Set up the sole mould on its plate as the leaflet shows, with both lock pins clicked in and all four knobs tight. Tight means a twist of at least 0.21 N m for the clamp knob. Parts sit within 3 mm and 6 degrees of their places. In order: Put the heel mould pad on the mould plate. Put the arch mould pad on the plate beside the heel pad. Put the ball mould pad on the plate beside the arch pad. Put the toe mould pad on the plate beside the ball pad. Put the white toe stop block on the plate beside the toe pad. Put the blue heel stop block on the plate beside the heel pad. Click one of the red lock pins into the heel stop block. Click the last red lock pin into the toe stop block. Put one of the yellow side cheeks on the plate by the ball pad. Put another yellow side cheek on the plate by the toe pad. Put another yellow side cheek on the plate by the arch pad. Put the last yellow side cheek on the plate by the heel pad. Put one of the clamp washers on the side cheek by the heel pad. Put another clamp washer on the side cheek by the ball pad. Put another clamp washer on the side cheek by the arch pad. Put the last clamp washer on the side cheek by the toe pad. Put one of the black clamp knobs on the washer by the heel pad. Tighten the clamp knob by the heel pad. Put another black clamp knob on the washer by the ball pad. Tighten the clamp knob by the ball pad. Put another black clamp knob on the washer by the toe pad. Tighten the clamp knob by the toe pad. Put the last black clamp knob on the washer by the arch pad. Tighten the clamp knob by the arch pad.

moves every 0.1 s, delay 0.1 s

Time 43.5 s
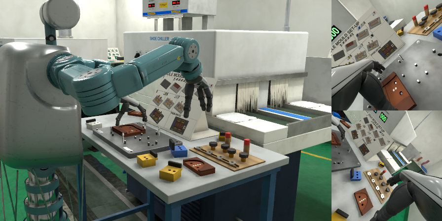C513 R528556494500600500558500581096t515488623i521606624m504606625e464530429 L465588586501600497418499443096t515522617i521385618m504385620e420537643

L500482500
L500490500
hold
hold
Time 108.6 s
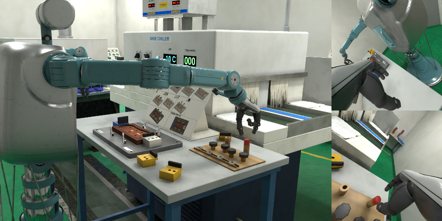C513 R580584532500600500594500533023t515520624i515573625m506543574e495527487 L393572656500600500459500591068t515495625i521412625m504412625e317527670

R500507499
R500512500
R500514500
R500514500e501503503
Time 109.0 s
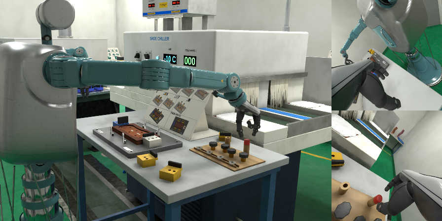C513 R580588532500600500594500533023t515520624i515573625m506543574e495528487 L393572656500600500459500591068t515495625i521412625m504412625e317527670

R500513500t501503500i500498500
R501509500t501505500i500496500
R500506500
R500503500t500505500i500496500
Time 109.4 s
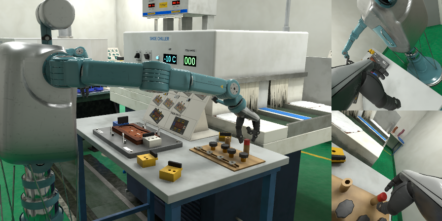C513 R580592532500600500595500533019t515524624i515571625m506543574e496530488 L393572656500600500459500591068t515495625i521412625m504412625e317527670

Rt500504500i500496500
R500500500t500504500i500496500
Rt500504500i500496500
Rt500504500i500496500
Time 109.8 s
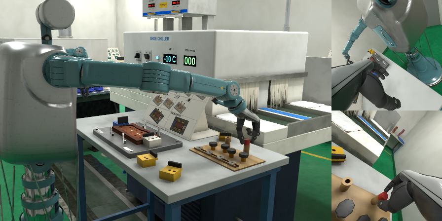C513 R580593532500600500594500533012t516528624i515567625m506543574e496530488 L393572656500600500459500591068t515495625i521412625m504412625e317527670

Rt500504500i500496500
Rt500501500i500496500
R500499500i500499500
R500491500t501514496i502487496m500500498
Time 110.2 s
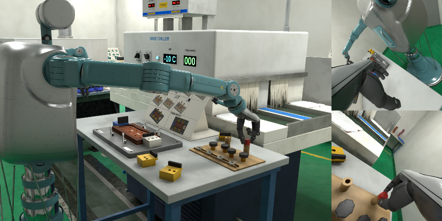C513 R580593532500600500594500533008t516530625i515564626m506543574e496530488 L393572656500600500459500591068t515495625i521412625m504412625e317527670

R500480500t502528489i504475489m500500497
R499467500t504536483i506467483
R496459501500499500500m500500497
R481463504500496500500i507467483m500500497
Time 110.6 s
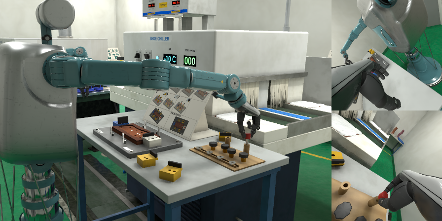C513 R580583532500600500594500533005t516533624i515562625m506544572e495525486 L393572656500600500459500591068t515495625i521412625m504412625e317527670

R465473507500492501500m500500497e488484469
R454485509500489501500m500500497
R450493511500487501500
R448499511500486501500m500500497
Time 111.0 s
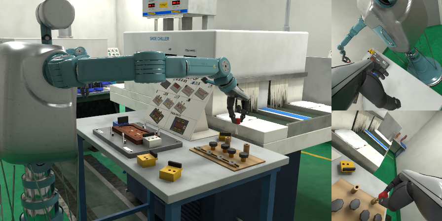C513 R565573535501600500590500544004t516533624i515562625m507544568e490521472 L393571656500600500459500591068t515495625i521412625m504412625e317527670

R448500511500486501500
R447500511500486501500m500500497
R447501512500486501500
R447501512500485501500
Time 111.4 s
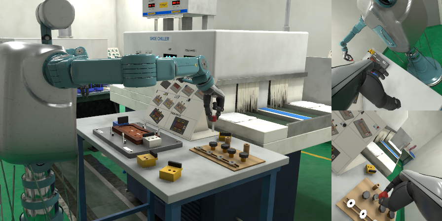C513 R543572539501600500579500561005t516533624i515562625m507544565e484522462 L393572656500600500459500591068t515495625i521412625m504412625e317527670

R447501511500485501500m500501498
R448501511500485501500
R448501512500486501500
R447501512500486501500
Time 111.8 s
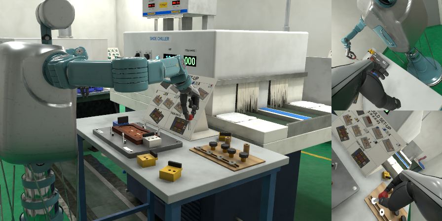C513 R521572543501600500564500576005t516533624i515562625m507545563e479524456 L393572656500600500459500591068t515495625i521412625m504412625e317527670

R447502511500486501500
R449505511500486501500
R453509510500488502500
R464513508500492502500
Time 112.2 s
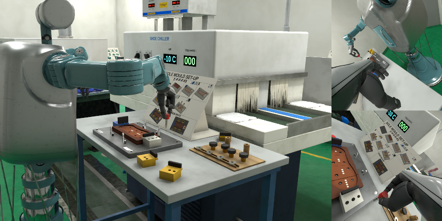C513 R499573547501600500548500588005t516533624i515562625m507545563e477525454 L393571656500600500459500591068t515495625i521412625m504412625e317527670

R476516505500496501500
R488515503
R496512501e502499501
R500508500
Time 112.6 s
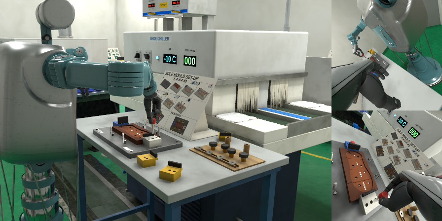C513 R490580549500600500543500590005t516533624i515562625m507545563e478526455 L393572656500600500459500591068t515495625i521412625m504412625e317527670

R500505500
R500503500
hold
hold
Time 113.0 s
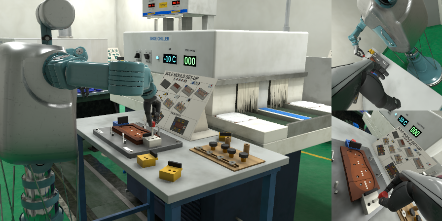C513 R490582549500600500544500590005t516533624i515562625m507545563e478526455 L393571656500600500459500591068t515495625i521412625m504412625e317527670

hold
hold
R500501499502500500500
R500503499503500500500
R500504499
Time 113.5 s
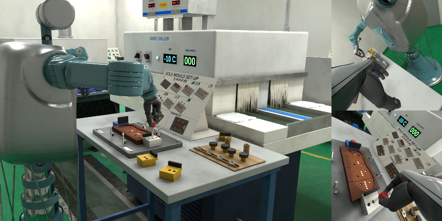C513 R490582549500600502544498590005t516533624i515562625m507545563e477526454 L393572656500600500459500591068t515495625i521412625m504412625e317527670

R500504500
R500504500
R500503500
R500503500
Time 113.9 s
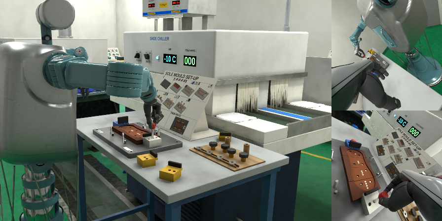C513 R490584549500600502543498590005t516533624i515562625m507545563e477527454 L393572656500600500459500591068t515495625i521412625m504412625e317527670

R500503500
hold
R500501500
hold
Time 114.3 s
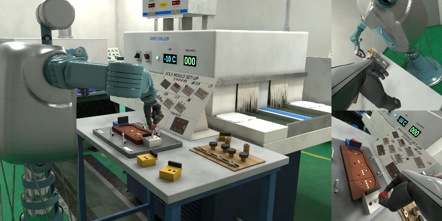C513 R490585549500600502544498590005t516533624i515562625m507545563e477527454 L393572656500600500459500591068t515495625i521412625m504412625e317527670

hold
R500504500
R500508500
R500512500
R500512500
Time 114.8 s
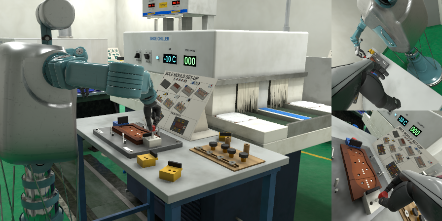C513 R490587549500600502544498590005t516533624i515562625m507545563e478527454 L393572656500600500459500591068t515495625i521412625m504412625e317527670

R500513499
R500514500
R500515500
R500516499
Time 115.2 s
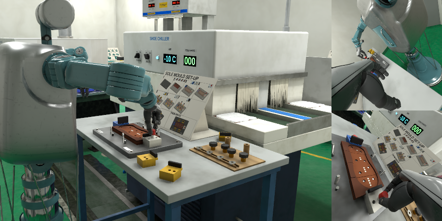C513 R490591549500600503543498590005t516533624i515562625m507545563e478528455 L393571656500600500459500591068t515495625i521412625m504412625e317527670

R500514499
R500512500
R500511500
R501510499
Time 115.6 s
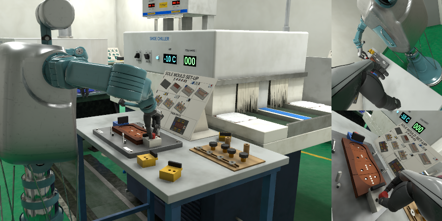C513 R490594549500600503543497590005t516533624i515562625m507545563e479529455 L393571656500600500459500591068t515495625i521412625m504412625e317527670

R501511499
hold
hold
R500505499
R500500499
